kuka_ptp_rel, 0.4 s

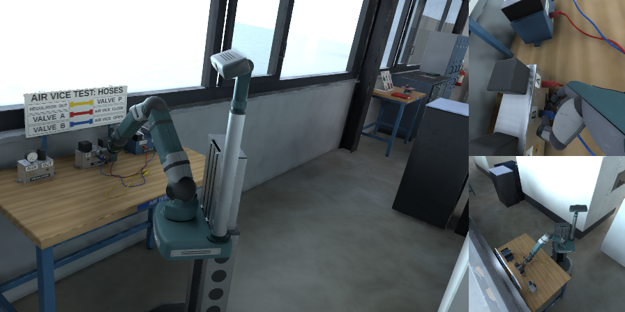R joints 63 35 100 7 117, 382 -587 39, 80 -38 -47, -60 -39 -70, 3, tips 17 34 107, 20 59 108, 7 45 64. Torso joints 544. Base. Camera 320 1305 861, -30 -88 -36, -95 27 15

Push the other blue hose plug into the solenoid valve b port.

PTP_REL {A1 0.33, A2 -1.47, A3 1.83, A4 -0.36, A5 -0.26}
GRIP(17.5)
SET_thumb({thumb_x 0.1, thumb_y -7.5, thumb_z 0.1})
SET_index({index_x -2.2, index_y 8.7, index_z 0.6})
SET_middle({middle_x -0.8, middle_y 2.5, middle_z 7.3})
